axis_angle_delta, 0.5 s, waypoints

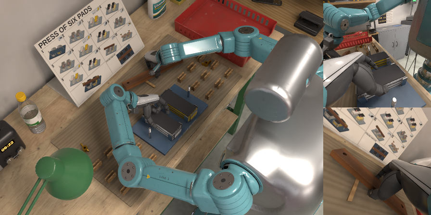R 620 -139 929, -1 0 -100, 95 -30 -1, 23, tips 15 20 124, 15 72 126, 6 44 68. L 434 42 969, -56 -1 -83, 0 100 -1, 39, tips 15 -10 124, 15 -84 125, 6 -43 74. Base. Camera -11 597 2107, 35 -43 -83, -79 -62 0

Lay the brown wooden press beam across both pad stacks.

right position: -0.4 0.3 1.9; gripper: 0.7; thumb: 0.1 1.4 -0.2; index: 0.2 -1.4 -0.3; middle: 0.0 0.0 -0.4
left position: 1.6 2.5 3.0; rotation: -0.79 0.03 0.61 0.8; gripper: 1.7; thumb: 0.0 -1.3 0.0; index: 0.0 1.5 0.0; middle: 0.0 -0.1 -0.1
base: 0.0 0.0 0.0
